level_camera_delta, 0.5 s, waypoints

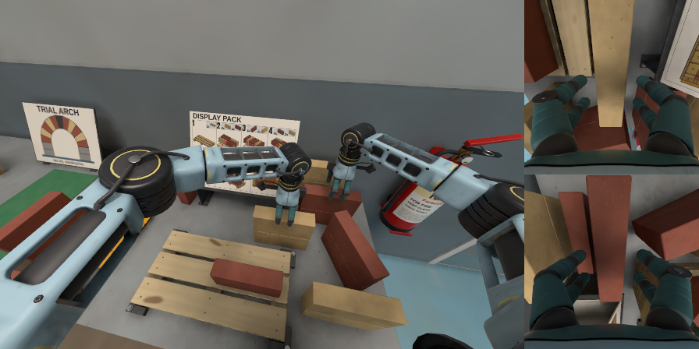R 268 495 418, 0 100 -1, -19 -1 -98, 66, tips 19 -41 131, 19 41 131, -19 41 131, -19 -41 131. L 75 496 321, 0 100 0, 18 0 98, 65, tips 19 41 131, 19 -41 131, -19 -41 131, -19 41 131. Base. Camera 720, 0 71 70, 100 0 0

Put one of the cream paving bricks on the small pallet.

R500501501501499500501t500499500i500500500m500501500r500500500 L499499499500500500501t500500500i500500500m500500500r500500500 B501500500
